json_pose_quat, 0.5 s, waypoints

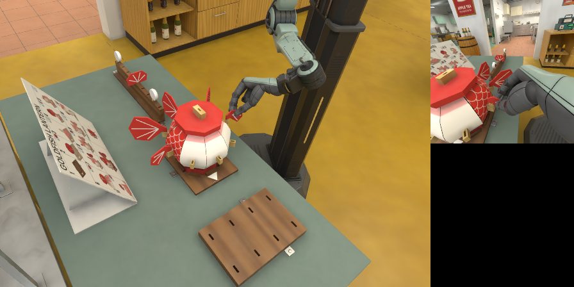R 284 295 929, 58 29 -76, 47 -88 3, 0, tips 19 47 149, 31 65 150, 8 65 150, -14 51 68. Base. Camera 488 1043 1584, -13 -67 -73, -99 12 6
{"arm": {"position": [0.284, 0.295, 0.929], "rotation": [0.072, -0.909, -0.232, -0.338], "gripper": 0.000, "thumb": [0.019, 0.047, 0.149], "index": [0.031, 0.065, 0.150], "middle": [0.008, 0.065, 0.150], "ring": [-0.014, 0.051, 0.068]}, "base": [0.000, 0.000, 0.000]}

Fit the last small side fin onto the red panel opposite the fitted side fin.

{"arm": {"position": [0.287, 0.296, 0.930], "rotation": [0.071, -0.909, -0.228, -0.342], "thumb": [0.020, 0.059, 0.144], "index": [0.030, 0.059, 0.148], "middle": [0.007, 0.058, 0.147]}, "base": [0.000, 0.000, 0.001]}
